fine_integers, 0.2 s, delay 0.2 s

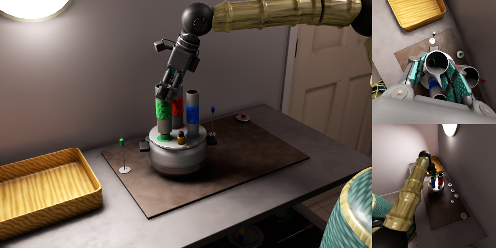R 742 17 292, 31 24 -92, 60 -80 0, 44. Base. Camera -68 653 702, 67 -59 -45, -66 -75 -2
74176,1693,29228,-28041,-9312,-5761,4439,0,0,0

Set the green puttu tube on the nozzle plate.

74226,1749,27087,-28036,-9299,-5769,2925,7,0,4
